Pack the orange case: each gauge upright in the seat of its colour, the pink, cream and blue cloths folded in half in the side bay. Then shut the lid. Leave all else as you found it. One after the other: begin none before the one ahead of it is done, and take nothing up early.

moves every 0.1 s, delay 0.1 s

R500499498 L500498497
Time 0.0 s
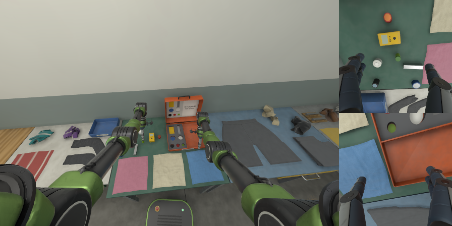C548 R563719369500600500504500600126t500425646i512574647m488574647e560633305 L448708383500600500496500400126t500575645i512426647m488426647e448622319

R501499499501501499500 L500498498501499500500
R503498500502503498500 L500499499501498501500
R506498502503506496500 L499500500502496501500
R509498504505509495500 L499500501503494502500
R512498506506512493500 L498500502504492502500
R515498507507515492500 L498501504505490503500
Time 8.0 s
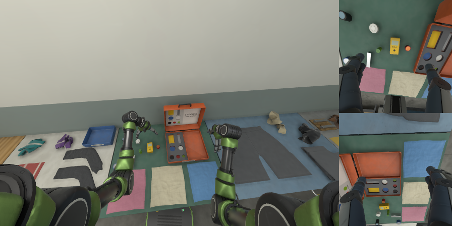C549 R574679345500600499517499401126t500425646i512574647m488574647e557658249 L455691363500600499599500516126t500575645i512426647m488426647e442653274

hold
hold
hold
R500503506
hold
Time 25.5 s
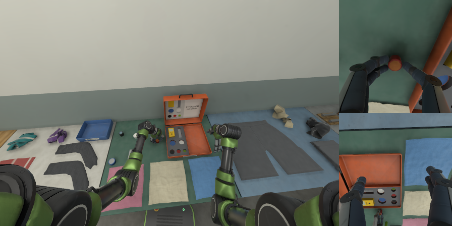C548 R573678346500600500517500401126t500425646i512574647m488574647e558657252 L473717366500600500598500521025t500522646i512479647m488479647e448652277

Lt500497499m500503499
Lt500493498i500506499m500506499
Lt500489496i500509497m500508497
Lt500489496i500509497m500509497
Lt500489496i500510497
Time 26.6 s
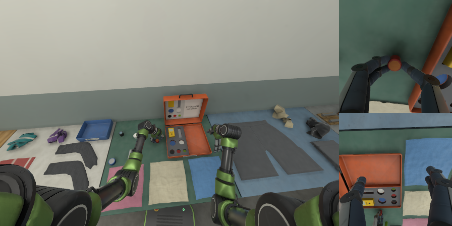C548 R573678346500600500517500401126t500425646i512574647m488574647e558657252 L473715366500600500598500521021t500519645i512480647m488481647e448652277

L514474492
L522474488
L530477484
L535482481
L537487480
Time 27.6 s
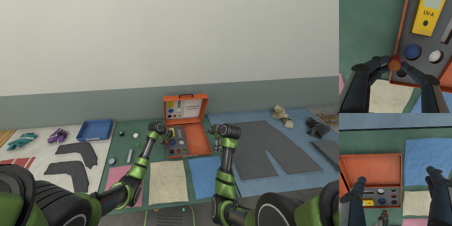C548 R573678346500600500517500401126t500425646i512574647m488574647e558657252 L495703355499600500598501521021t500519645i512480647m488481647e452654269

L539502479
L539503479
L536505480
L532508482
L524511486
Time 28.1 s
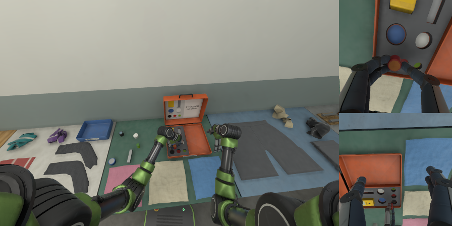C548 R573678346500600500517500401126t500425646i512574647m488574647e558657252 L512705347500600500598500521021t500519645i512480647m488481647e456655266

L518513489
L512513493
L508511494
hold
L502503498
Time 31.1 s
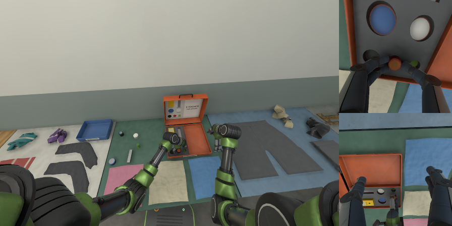C548 R573678346500600500517500401126t500425646i512574647m488574647e558657252 L517714344500600500598500521029t500523645i512477647m488478647e457655265

Lm500497500
hold
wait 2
L499494499t500508500i500492500m500492500
L499488499t500511500i500489500m500489500
L497479499
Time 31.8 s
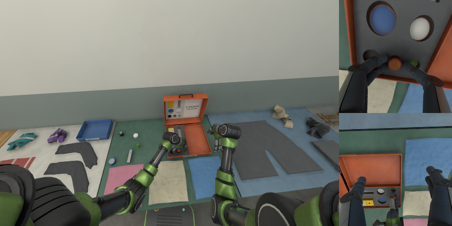C548 R573678346500600500517500401126t500425646i512574647m488574647e558657252 L517713344500600500598500521041t500530645i512472647m488472647e457655265

L493473501
L482471505500498500500
L471472510500495500500
L460478514499493500500
L454483517499492500500
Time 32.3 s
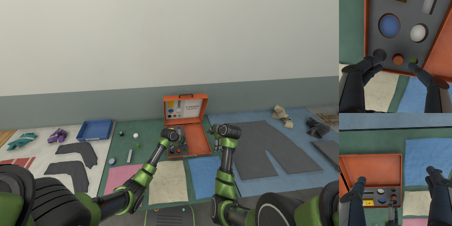C548 R573678346500600500517500401126t500425646i512574647m488574647e557657252 L513704345500600500597500523055t500537645i512464647m488464647e455655265

L451489518500491501500
L451493519500491501500
L450496518500490501500
L450497519500490500500
L450498519500490500500
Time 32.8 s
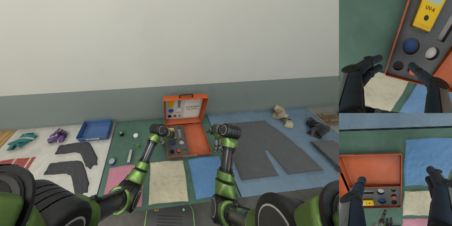C548 R573678346500600500517500401126t500425646i512574647m488574647e558657252 L493700353500600500594500535055t500537645i512464647m488464647e451655265

L450498519500489500500
L450499519500489501500
L450499519501489501500
L450499519501489501500
L450499519500489500500
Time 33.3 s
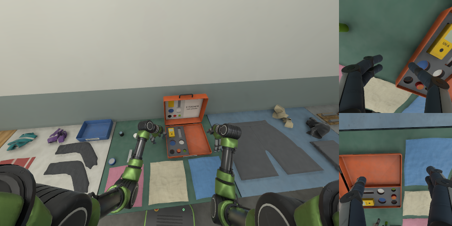C548 R573678346500600500517500401126t500425646i512574647m488574647e558657252 L475700360500600500588500547055t500537645i512464647m488464647e448655267

L450499518500489500500
L450499519500489500500
L450499519500489501500
L450499518500489501500
L450500518501489501500
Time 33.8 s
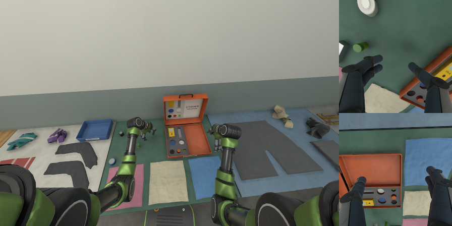C548 R573678346500600500517500401126t500425646i512574647m488574647e558657252 L454700369500600499579500561055t500537645i512464647m488464647e443653273

L450502518501489500500
L451505518500489500500
L452507518500490500500
L455510516500491501500
L460512513501492501500
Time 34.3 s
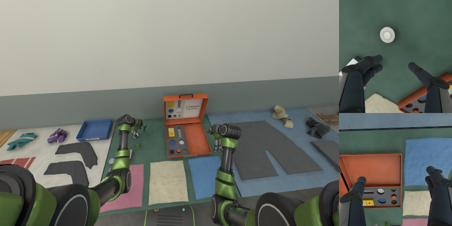C548 R573678346500600500517500401126t500425646i512574647m488574647e558657252 L435701376501600499569500572055t500537645i512464647m488464647e437651279

L469515509
L478517506
L487517503500498500500
L492514502
L496509500
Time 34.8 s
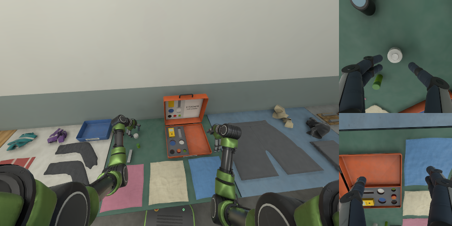C548 R573678346500600500517500401126t500425646i512574647m488574647e558657252 L424708379500600500565500576055t500537645i512464647m488464647e434649282

hold
hold
hold
hold
hold
L501502499
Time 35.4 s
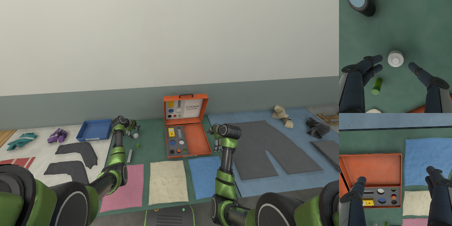C548 R573678346500600500517500401126t500425646i512574647m488574647e558657252 L423710380500600500564500577055t500537645i512464647m488464647e434649283

L501504499
L501508499
L501511499
L502513499
L502513499
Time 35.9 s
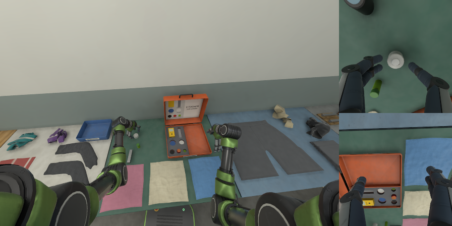C548 R573678346500600500517500401126t500425646i512574647m488574647e558657252 L424713380500600500564500577055t500537645i512464647m488464647e434649283

L502513498
L501511499
L501509499
L501506499
L501503499501501501500
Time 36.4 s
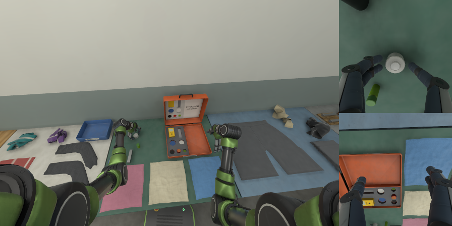C548 R573678346500600500517500401126t500425646i512574647m488574647e558657252 L424717379500600500564500577055t500537645i512464647m488464647e434649283

hold
hold
L500499499500500500500
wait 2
Lt500496500i500504500m500504500
Lt500488500i500512500m500512500
Lt500488500i500512500m500512500
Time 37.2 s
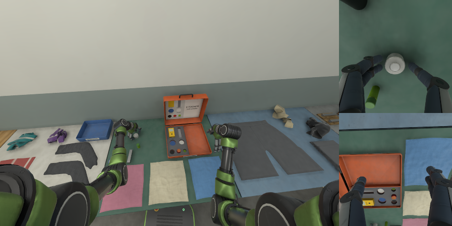C548 R573678346500600500517500401126t500425646i512574647m488574647e558657252 L424718379500600500565500576052t500535645i512466647m488466647e434649283

Lt500489500i500512500m500512500
Lt500497499i500503499m500502499
Lt500494497i500505498m500504498
Lt500489496i500507497m500507497
Lt500490497m500507498
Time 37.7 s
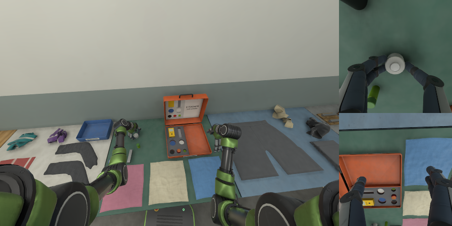C548 R573678346500600500517500401126t500425646i512574647m488574647e558657252 L424718379500600500565500576035t500527645i512474647m488474646e434649283

L500499499t500490498i500509498m500508499
hold
Lm500508498
hold
hold
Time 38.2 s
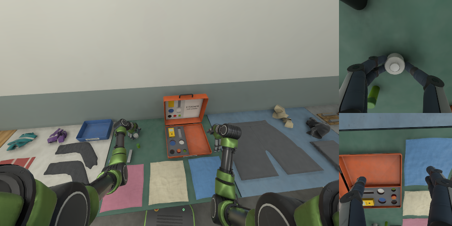C548 R573678346500600500517500401126t500425646i512574647m488574647e558657252 L424718379500600500565500576034t500526645i512474646m488475647e434649283

L501494499
L501488499
L504479498
L509473497
L520469496
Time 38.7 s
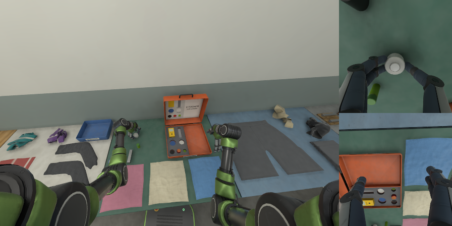C548 R573678346500600500517500401126t500425646i512574647m488574647e558657252 L425714379500600500565500576034t500526645i512474646m488475646e435649282

L530469495
L540475493
L547483491
L550490491500501500500
L552494491
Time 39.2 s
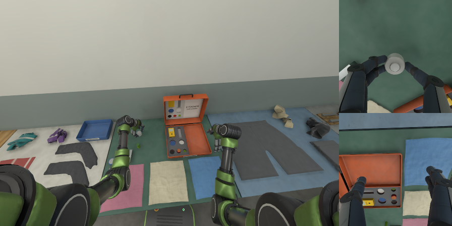C548 R573678346500600500517500401126t500425646i512574647m488574647e558657252 L438705377499600500565500576034t500526645i512474646m488475646e440652278

L552496491
L552496491
L552497491
L553498491
L553498491
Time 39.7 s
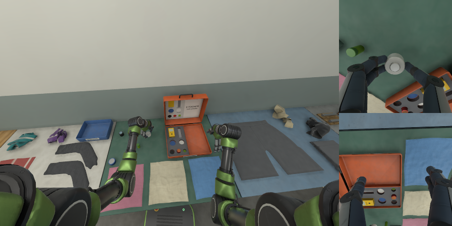C548 R573678346500600500517500401126t500425646i512574647m488574647e558657252 L458703374499600500565500576034t500526645i512474646m488475646e446653274

L553498491
L552499491500501499500
L552499490
L552500490
L552500491
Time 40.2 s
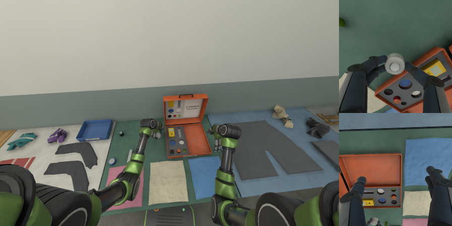C548 R573678346500600500517500401126t500425646i512574647m488574647e558657252 L479703371500600500566500575034t500526645i512474646m488475646e451653273

L552500491
L552500491
L552501491500501500500
L552502490
L552503490
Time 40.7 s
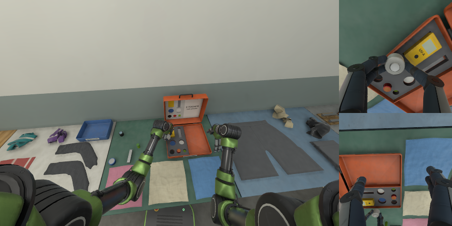C548 R573678346500600500517500401126t500425646i512574647m488574647e558657252 L500704368500600500566500575034t500526645i512474646m488475646e457652275

L551504491
L547505492
L541507492
L533510494
L525514494
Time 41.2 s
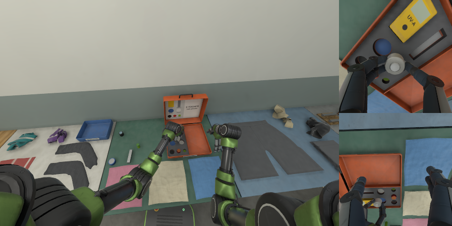C548 R573678346500600500517500401126t500425646i512574647m488574647e558657252 L518706365499600500567501575034t500526645i512474646m488475646e464649277

L517514496
L510513497
L505508498
hold
hold
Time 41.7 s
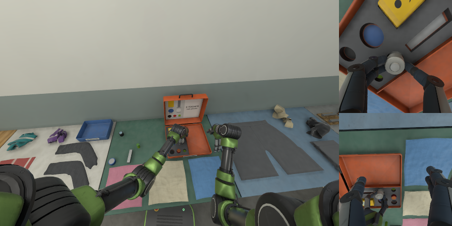C548 R573678346500600500517500401126t500425646i512574647m488574647e557657252 L524711364499600500567501575034t500526645i512474646m488475646e466649278

hold
hold
L499501499
L499502499
L499504499
L499505499
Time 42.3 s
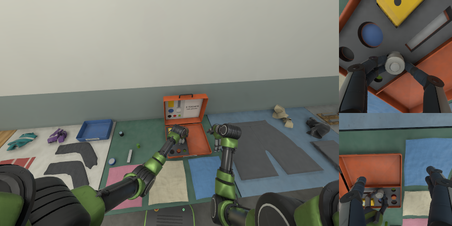C548 R573678346500600500517500401126t500425646i512574647m488574647e558657252 L524712364500600500567500575034t500526645i512474646m488475646e467649278

L499505499
L499505499
L499504499
L499504499
hold
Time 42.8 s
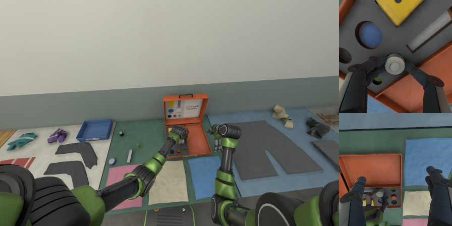C548 R573678346500600500517500401126t500425646i512574647m488574647e558657252 L524714364500600500567500575034t500526645i512474646m488475646e467648279

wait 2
Lt500492498i500507498m500506498
Lt500497499i500503499m500502499
Lt500501500i500499500m500499500
L499501499t500502500i500498500m500498500
Lt500503500i500497500m500497500
Lt500504500i500496500m500496500
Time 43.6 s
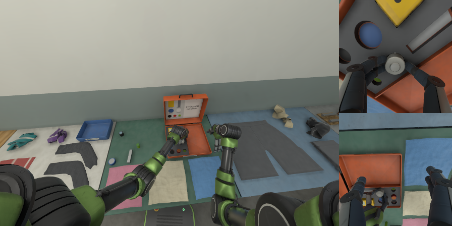C548 R573678346500600500517500401126t500425646i512574647m488574647e558657252 L524714364500600500567500575038t500528645i512473646m488473646e467648279

Li500496500
Lt500503500i500496500m500496500
Lt500503500
Li500497501m500497501
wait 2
L499495499t500499501i500498501
L498489498t500499500
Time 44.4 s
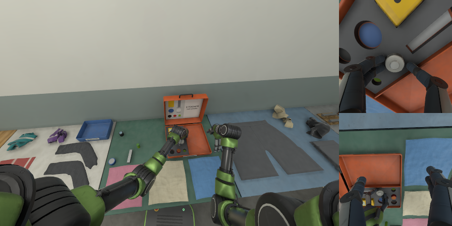C548 R573678346500600500517500401126t500425646i512574647m488574647e558657252 L525714365500600500567500575047t500533645i512469646m488469646e467648279

L496479498500501500500
L491472497500502500500i500501500m500501500
L480469494500505500500
L466471489500508500500t500501501
L455477486500511500500
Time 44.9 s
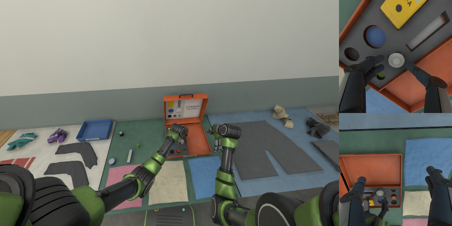C548 R573678346500600500517500401126t500425646i512574647m488574647e557657252 L522707364500600500568500573046t500532645i512468647m488469647e465649277

L449484484500512500500
L446490483501513500500
L446494482501513500500
L446496481502514500500
L446497481502514500500
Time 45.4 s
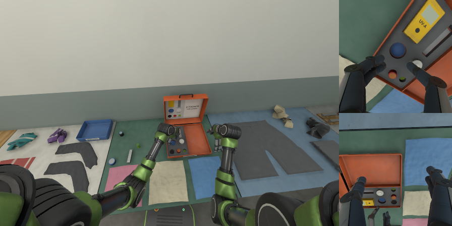C548 R573678346500600500517500401126t500425646i512574647m488574647e558657252 L501700357500600501580499560047t500533646i512468647m488469647e453655266

L446498480503514501500
L446498480503513501500
L446499480503513501500
L446499480503513501500
L446499481503514501500
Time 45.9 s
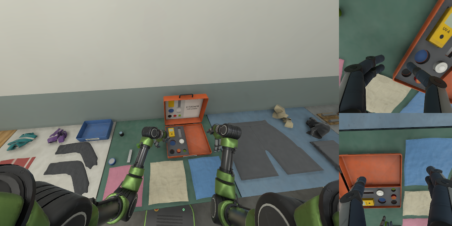C548 R573678346500600500517500401126t500425646i512574647m488574647e558657252 L480700350500600505590498544047t500533646i512468647m488469647e446657255

L446499481503514501500
L446499481503513501500
L446499481503513501500
L446499482502513502500
L446499483502513502500
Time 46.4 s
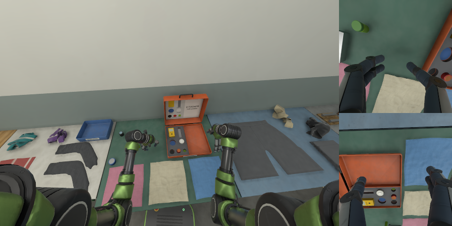C548 R573678346500600500517500401126t500425646i512574647m488574647e558657252 L459700343501600510596497527047t500533646i512468647m488469647e444658247

L445501484501513502500
L445503484501513502500
L445505485501512502500
L446508485501512502500
L450510487501510502500
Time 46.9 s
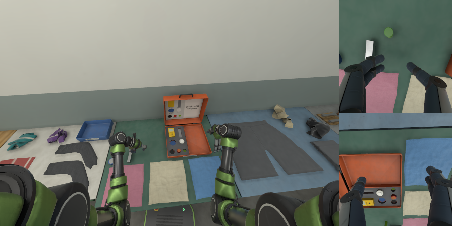C548 R573678346500600500517500401126t500425646i512574647m488574647e558657252 L438701337500599512600499510047t500533646i512468647m488469647e443658247

L456513489500507501500
L466516493500504501500
L476519495
L485518497
L491516498
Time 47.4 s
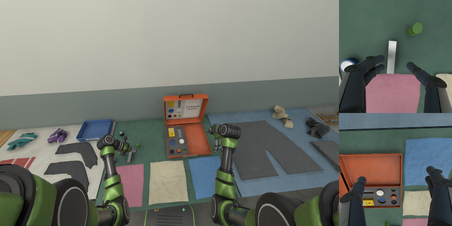C548 R573678346500600500517500401126t500425646i512574647m488574647e558657252 L424706334500599512600499502047t500533646i512468647m488469647e442658249

L495510499
hold
hold
hold
hold
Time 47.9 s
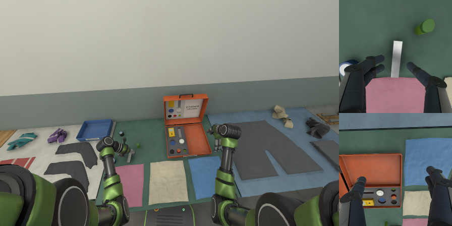C548 R573678346500600500517500401126t500425646i512574647m488574647e558657252 L421710334500599512600500501047t500533646i512468647m488469647e442658249

L500502499
L500505499
L500510499
L501513499
L501514499
L501513499
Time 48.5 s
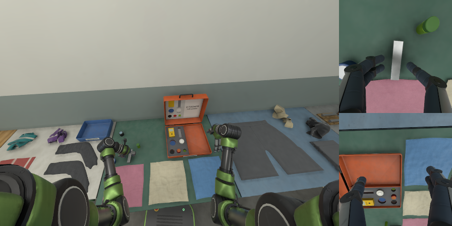C548 R573678346500600500517500401126t500425646i512574647m488574647e558657252 L421714334500599512600500501047t500533646i512468647m488469647e442658249

L501511499
L500508499
hold
hold
L500500500
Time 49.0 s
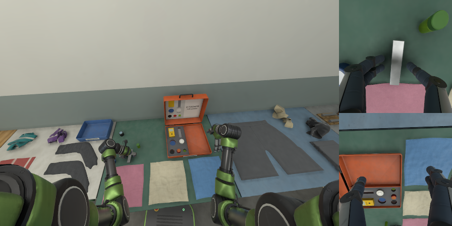C548 R573678346500600500517500401126t500425646i512574647m488574647e558657252 L421717334500599512600500501047t500533646i512468647m488469647e442658249

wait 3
Lt500495500i500505500m500505500
Lt500487500i500513500m500512500
Lt500487500i500513500m500513500
Lt500487500i500513500m500513500
Lt500496499i500503499m500503499
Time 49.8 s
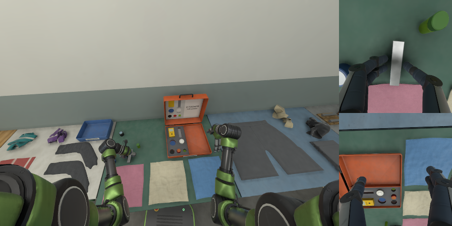C548 R573678346500600500517500401126t500425646i512574647m488574647e558657252 L421717334500599512600500502028t500523646i512478647m488478647e442658249

Lt500492497i500506498m500505498
Lt500487494i500509496m500508496
Lt500483493i500512496m500511496
Lt500485494i500511496
Lt500485494i500512496m500512496
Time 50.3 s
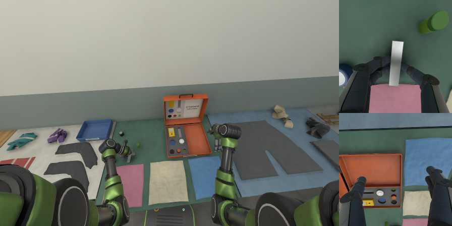C548 R573678346500600500517500401126t500425646i512574647m488574647e558657252 L421717334500599512600500502017t500517645i512483646m488483646e442658249

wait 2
L500493499
L502487499
L506479499
L512474499
L524471500
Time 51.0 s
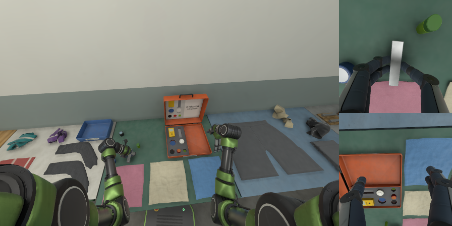C548 R573678346500600500517500401126t500425646i512574647m488574647e558657252 L423713334500599512600500502017t500517645i512483646m488484646e442658248

L536474502
L546478504500499500500
L551484505
L552488507
L552491509500499500500
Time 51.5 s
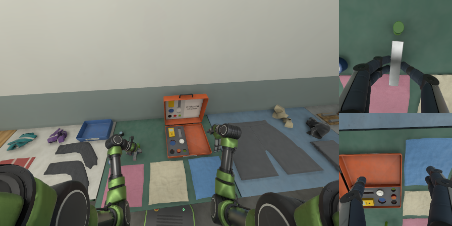C548 R573678346500600500517500401126t500425646i512574647m488574647e558657252 L437706335499599512600501502016t500517645i512483646m488483646e444658246

L552492512
L551493515500499499500
L550494517
L550495519500499499500
L549495520501498499500
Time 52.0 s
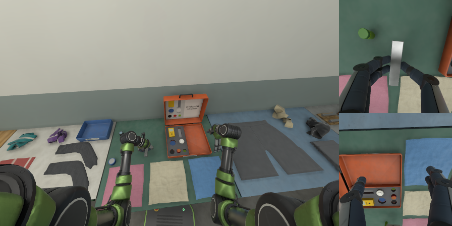C548 R573678346500600500517500401126t500425646i512574647m488574647e558657252 L457703341499599511600501504016t500517645i512483646m488483646e444658248

L549496522
L548496523i500513495
L547496524500499500500
L547496525500499500500
L547496526500498500500
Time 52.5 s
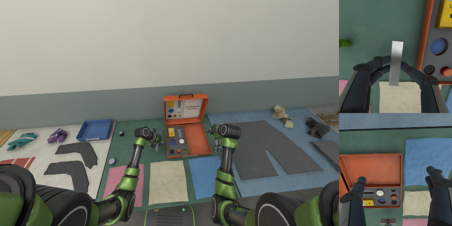C548 R573678346500600500517500401126t500425646i512574647m488574647e558657252 L476703350499599512600501506016t500517645i512483646m488483646e446657257

L546497526
L545498527
L545498528501499499500
L544498529501498499500
L543499530
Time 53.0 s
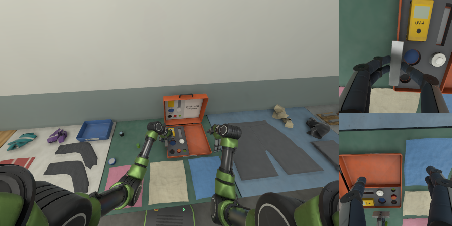C548 R573678346500600500517500401126t500425646i512574647m488574647e558657252 L496703363498599512600501508016t500517645i512483646m488483646e453653272

L542499531
L541500532501499500500
L540500533
L537501532500498500500
L533502530
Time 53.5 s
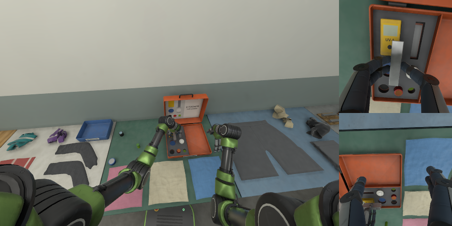C548 R573678346500600500517500401126t500425646i512574647m488574647e558657252 L512704376498599512600501510016t500517645i512483646m488483646e462645287

L527504527
L522507524501500499500
L516510519
L510512514
L506511509
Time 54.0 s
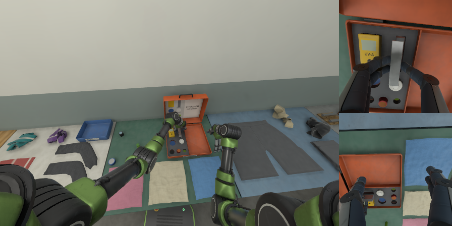C548 R573678346500600500517500401126t500425646i512574647m488574647e557657251 L521708385498599512599500510016t500517645i512483646m488483646e469635299

L503509506
hold
Lt500486495m500513495
hold
hold
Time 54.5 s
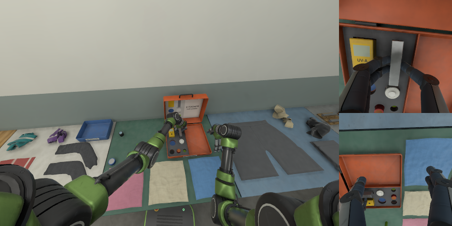C548 R573678345500600500517500401126t500425646i512574647m488574647e557657251 L522711387499599512599500510016t500517645i512484646m488484646e471633302

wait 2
L499498499
L499499499
L499501499
L499502499
L499503499
L499503499
